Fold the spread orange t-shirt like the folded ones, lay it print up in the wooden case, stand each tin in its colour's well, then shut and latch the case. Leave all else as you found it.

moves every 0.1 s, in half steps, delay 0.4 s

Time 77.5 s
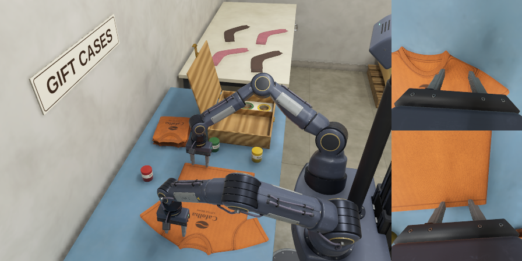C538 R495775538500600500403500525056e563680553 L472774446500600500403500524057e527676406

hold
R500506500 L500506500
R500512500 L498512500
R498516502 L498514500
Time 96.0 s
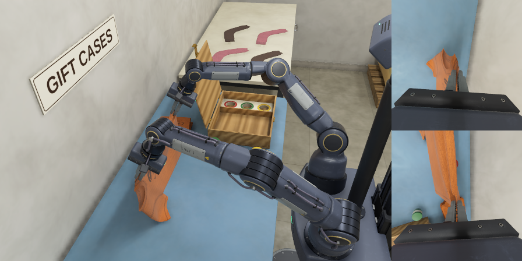C538 R468704546456589511413455521004e572660544 L445704453457589511413455522004e539658409

hold
L502500498
hold
hold
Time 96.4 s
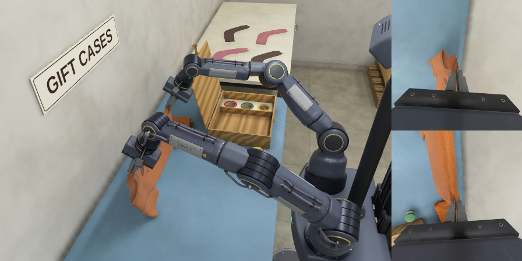C538 R464698547452587512416450521004e569662542 L440699454452587512416451522004e537660412

hold
hold
hold
hold
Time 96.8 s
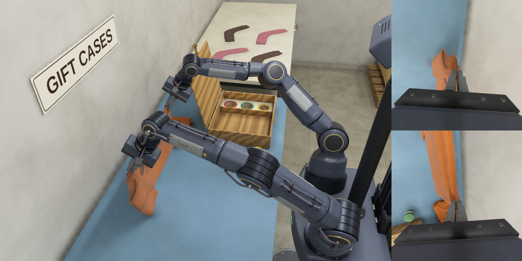C538 R463698547452587512416450521004e569662542 L440698454452587512416450522004e537659412

hold
hold
hold
hold
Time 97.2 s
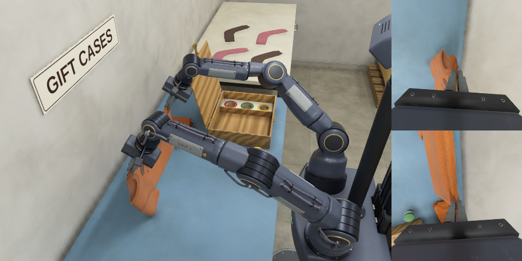C538 R463698547452587512416450521004e569662542 L440698454452587512416450522004e537659412

hold
hold
hold
R510502498 L508504496
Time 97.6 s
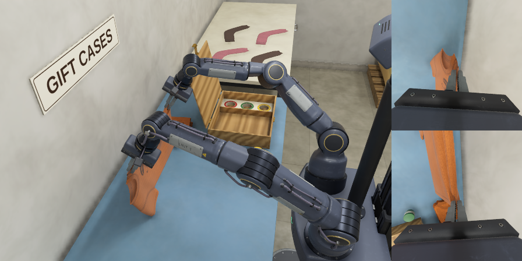C538 R463698547452587512416450521004e569662542 L440698454452587512416450522004e537659412

R518506496 L516508494
R528512494 L526512492
R532516493 L534514491
R536520491 L538518489502498500500
R540524489 L540522487
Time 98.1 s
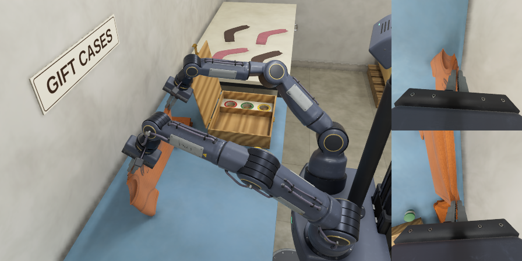C538 R465699547452587512416450521004e570661542 L441699453452587512416450522004e538659411

R542526491 L540526487
R540526491498500502500 L540526489
R538528491 L538528491
R536528491 L536528493500500502500
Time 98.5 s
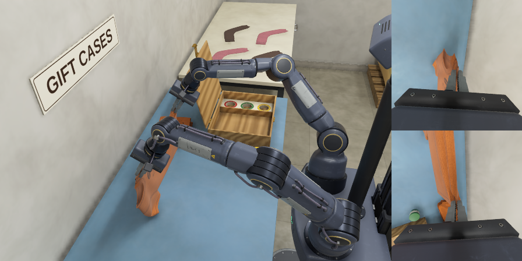C538 R472703545451587512416450521004e579655546 L449703451451587512416450520004e545652404

R536530493 L536530491
R536530493502500502500e526490508 L536530491
R534530491 L534532491
R534534491 L534534491500500502500
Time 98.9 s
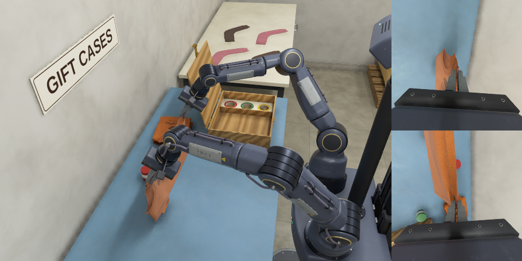C538 R480709543451586512416449521004e586651548 L457709449451586512416450520004e551648400

R534534491 L534534491
R534534493500500502500 L536534493
R534534493 L534532493
R534536491 L534534491
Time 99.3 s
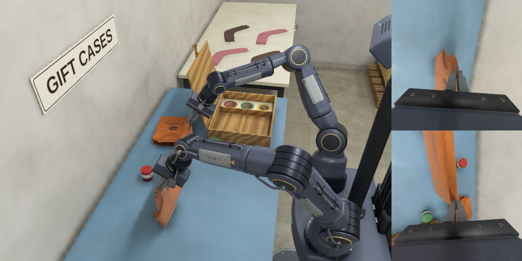C538 R488716541450586512417449521004e592649549 L464716447450586512417449520004e555645397

R534534491500500502500 L534536491502500502500
R532534493 L534534493
R532534493 L534534491
R534534491 L534534491
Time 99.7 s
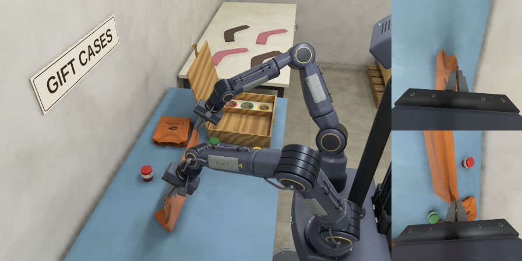C538 R495724539449585512417448521004e596647549 L471724446450586512417449520004e559643395

R534534491502500502500 L534534493500500502500
R534534491 L534534493
R532532493 L532534491
R532534493 L532534493500500502500
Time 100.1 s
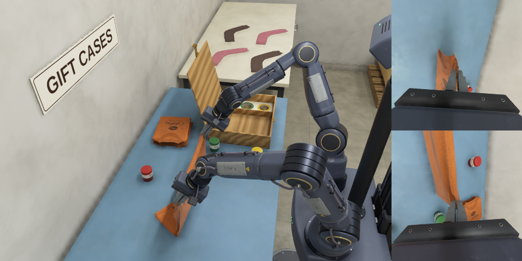C538 R501731537449585512418447521004e599645548 L478731444449585513417448520004e561642395

R532534493500500502500 L532534493e504498502
R534536491 L532534491e502498504
R532534491 L532534491
R532536493 L532536493500500502500
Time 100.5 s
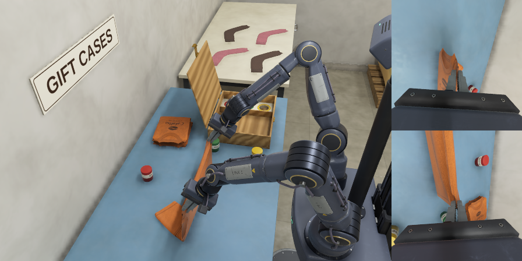C538 R508738535448585513418447520004e600644547 L485738442448585513418447520004e563641396

R532536493500500502500 L532536493
R532536493 L534536491500500502500
R532534493502502502500 L532534491
R532534493 L532534491
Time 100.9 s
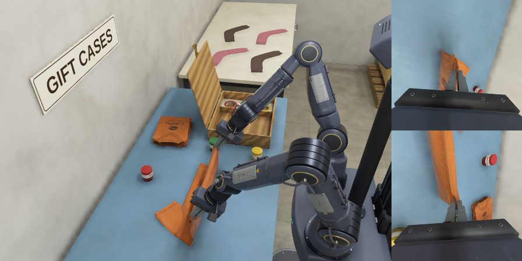C538 R515746534447584513418446520004e600643545 L492746441447584513418446520004e564640398

R532534493 L532534491
R532534493500500502500 L534536493500500502500
R532534491 L532534493
R532534491 L532534493
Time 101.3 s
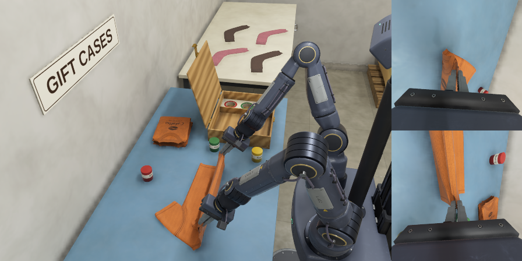C538 R522753532447583514419445520004e598644545 L499753439447584513419445520004e563640402

R534534493500500502500 L532532493502500502500
R534534493 L534534491
R534532491 L534532491
R534532493 L532532493500500502500
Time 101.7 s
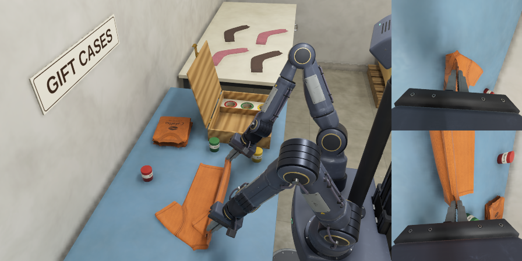C538 R529761530446583514420444520004e595647549 L506761437446583513419445520004e558643398

R534534491502500502500 L534534493
R534534493 L534534493500500502500
R532530491500500502500 L532530493
R528526492 L530526492
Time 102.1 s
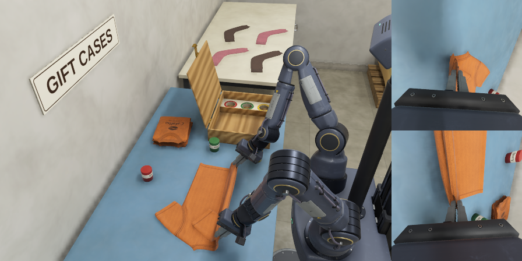C538 R535767529445583513420444520004e592651553 L512767435446583514419444520004e553647395

R522520494 L524520492
R516516496 L516514496
R510508498 L508508498
R504504500
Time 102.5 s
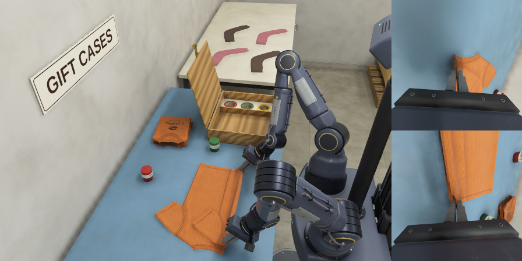C538 R543774527444582514421443520004e586660559 L520774434445582514420443520004e544655394

hold
hold
hold
L502502500502500502500
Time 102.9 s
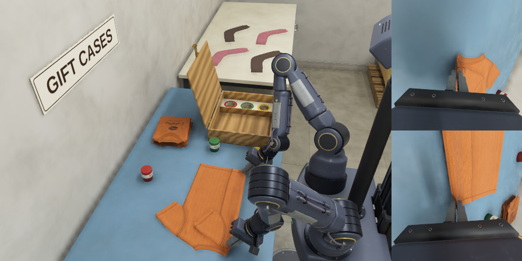C538 R545776526444582514421443520004e584663560 L522776433445582514420443520004e541657394

R504500498
R508502498 L504502498
R512502498 L506502498
R514502496 L506504498
R514502496 L504504498500500502500
R514502498502500502500 L504502496
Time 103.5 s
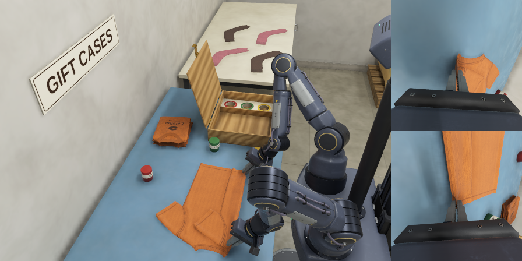C538 R545776526444582514421443520004e584663561 L522776433444582514420443519004e541658393

R512502498502500500516 L504502498500500500516
hold
hold
hold
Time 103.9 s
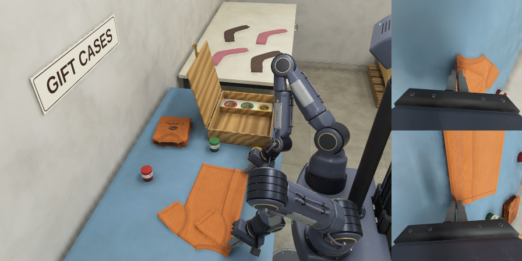C538 R548776525444582514421443520004e584664561 L522776433444582514421442519004e540659393

hold
hold
R506500498 L506500498
R512496496498500498500 L514498496
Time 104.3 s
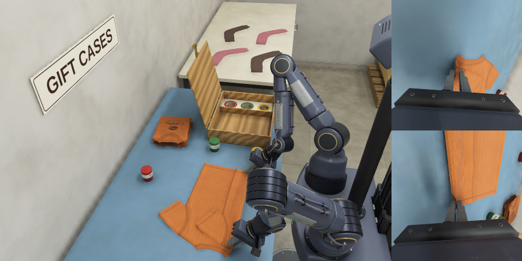C538 R549776525445582514420443520004e583664561 L523777433444582514421442519018e540659393

R520492494498500496506 L520494494498500498506
R526490494498500494500 L524490492498500496500
R526488494498500490503 L526486492498500494509
R520484494498500488500 L522484494498500490500
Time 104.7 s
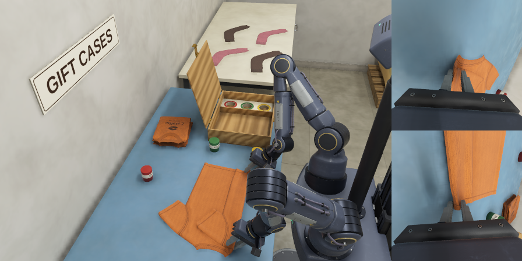C538 R549776525444582514420443520020e583664561 L523776433444582514421442519020e540659393

R514482496498500486504 L516484494496500488512
R512482498496500484500 L514482496496500486500
R508482498496500486500 L512482498496500488503
R506482498496500488500 L508482498496500488500
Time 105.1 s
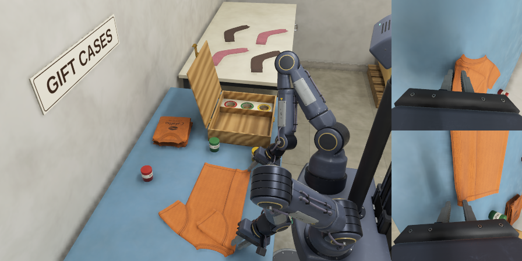C538 R554773524450585513417448521029e589656557 L528774431447584513419446520025e546653392

R504486498496500490503 L506484498498500490500
R502490498498500494500 L504488500500500494500e532478511
R502494498498500496500 L502494500500500496500e520486510
Le508494504
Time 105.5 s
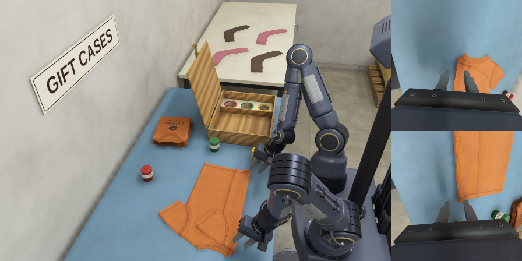C538 R556769524459591511412458522033e598647550 L531770430456589511414454522035e557645394

hold
hold
hold
R494500504500500498500 L492498506498500498500
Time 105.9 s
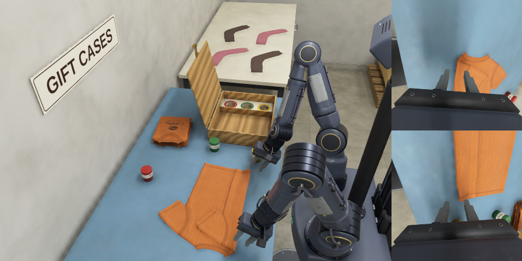C538 R557767523463593509410462523036e601644547 L532767431460591510412458522035e561642395

R484498506500500496500 L480494512498500496503
R474498510500502494500 L468492519498500494500
R468496511498502492500 L456490525498500490500
R464496513496500492500 L452490529498500490500e494500526
R462496513498500492500 L450490531498500492500e480510504
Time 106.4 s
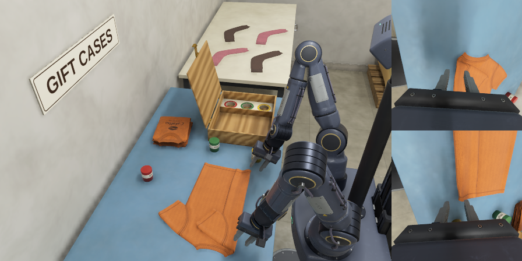C538 R556767524464593509410463522036e601644547 L530767431461591510411460522035e562641397

R460498513498502490500 L450494529496500490500
R460498513496502490497 L448494531496500488500
R458498513496500490500 L445496535498502486500
R460500513498500490500 L447496535498502488500
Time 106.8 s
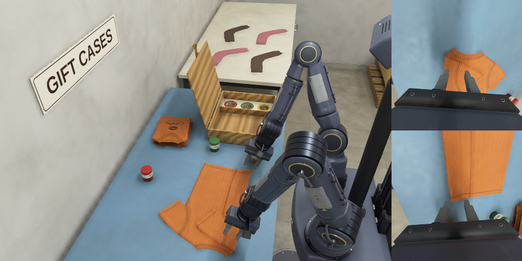C538 R549766526469595508408468524036e600643546 L522764436466594508409465523038e562640403

R460500513498502490500 L447498533498500488500
R460500513496502490500 L445500533496500488503
R460502513496500490500 L446500531496500490500
R460502513498500490500 L445500533498500490500
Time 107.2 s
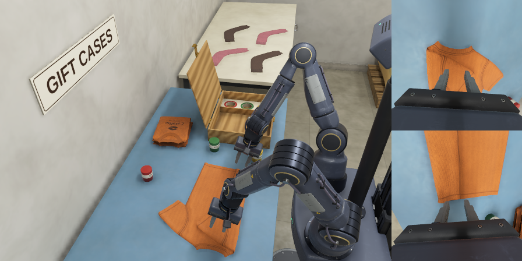C538 R539765529478597506406477525036e595648549 L508763444476597506406475524038e552647401

R458500513498502490500 L445502533498500490500
R460502513498502492500 L448504531498500490500
R460506513498502494500 L447504533498500492500
R460510511498502494500 L445510533498500494500
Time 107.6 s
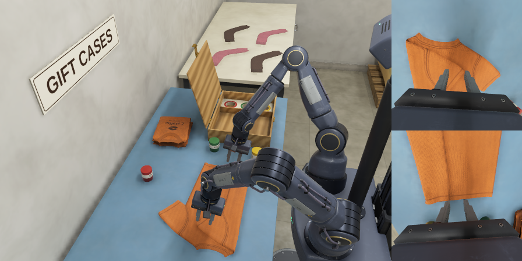C538 R531765532485599504405484526033e590652552 L498762451484599504404483524040e544653403

R460514511498502494500 L445518533498500496500
R460518511500500496500 L445524533498500496500
R460522511500500496500 L448528531498500496500
R462526511498502494500 L450530531500500494500
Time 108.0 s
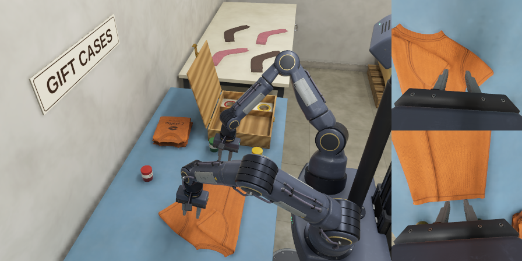C538 R520766535492600502404492528033e582659555 L484763459492600502403492524041e533665410

R464526511 L452532531500500496500
R468524509500502496500 L456532527498500498500
R474520508 L464528521498500498500
R482518506500500498500 L474520516500500498500
